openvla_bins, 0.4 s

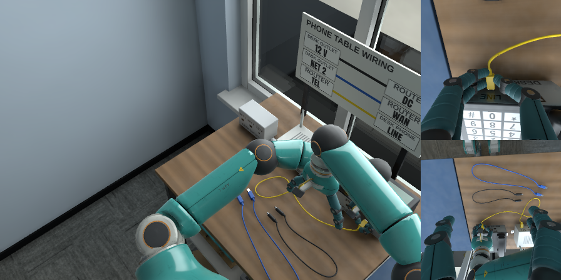R 258 157 1026, 7 65 76, -62 -57 54, 126, tips 0 -75 146, 12 74 147, -12 74 147. L 448 249 1236, 9 71 70, -55 -55 63, 7, tips 0 12 144, 12 -11 146, -12 -12 146. Base. Camera 1175, -7 -65 -76

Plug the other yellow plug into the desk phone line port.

128 128 128 128 128 128 255 128 128 128 128 128 128 128 128 128 126 130 127 129 129 128 0 128 128 128 128 128 128 128 128 128 128 128 128
